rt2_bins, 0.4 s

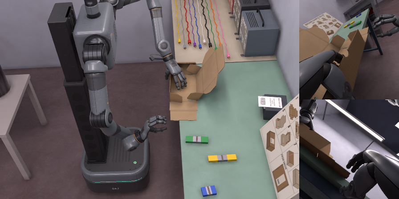R 360 -240 764, 99 11 -1, 0 11 99, 50, tips 17 14 123, 27 80 125, 6 80 125, -16 81 121. L 423 38 808, 2 -14 -99, -59 80 -12, 96, tips 17 20 119, 29 -108 123, 6 -112 122, -18 -112 119. Base. Camera 406 -1508 2181, -6 72 -69, 100 1 -7

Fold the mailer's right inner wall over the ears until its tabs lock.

0 163 128 134 128 126 119 122 128 128 128 128 128 128 128 128 128 128 128 128 128 128 128 128 128 128 0 128 128 128 128 128 128 128 128 128 128 128 128 128 128 128
